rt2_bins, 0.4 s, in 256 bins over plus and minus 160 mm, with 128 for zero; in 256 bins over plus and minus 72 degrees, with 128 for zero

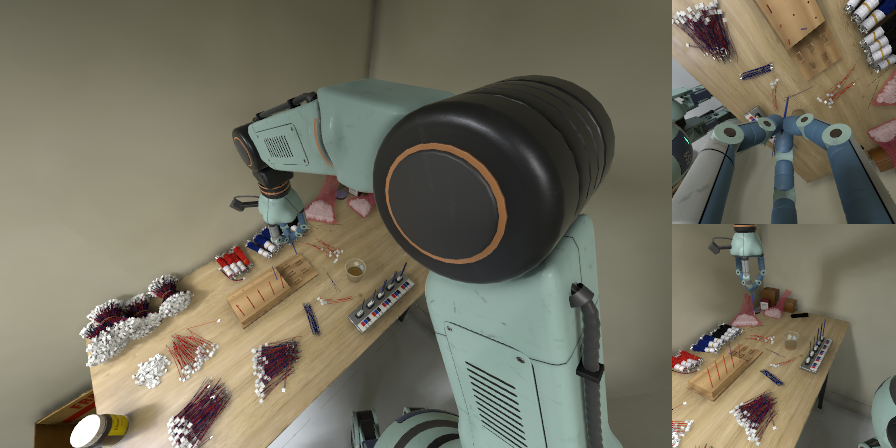R 423 303 327, 0 -3 -100, 88 -47 1, 0, tips 0 -9 147, 6 3 145, -5 3 145. Base. Camera 49 206 796, 65 -3 -76, -5 -100 0

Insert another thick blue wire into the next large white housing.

0 104 44 128 129 131 187 255 128 128 128 128 128 128 128 128 128 128 128 128
